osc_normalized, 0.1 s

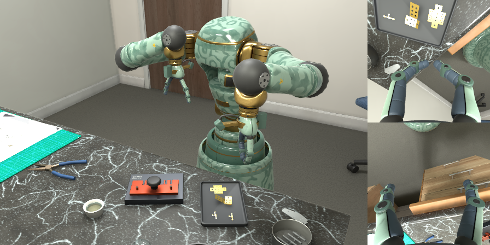R 356 37 79, 0 0 -100, 0 100 0, 83, tips 0 -50 96, 0 49 97. L 502 386 76, 8 3 -100, -59 -80 -8, 5, tips 0 11 95, 0 -5 95. Camera 999 718 457, -63 -64 -45, -70 71 -3

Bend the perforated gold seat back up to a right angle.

[0.000, 0.000, 0.000, 0.000, 0.000, 0.000, -1.00, 0.000, 0.000, 0.000, 0.000, 0.000, 0.000, 0.063, 0.019, -0.004, 0.008, -0.009, -0.074, 0.84, 0.000, 0.000, 0.000, 0.000, 0.019, -0.009]
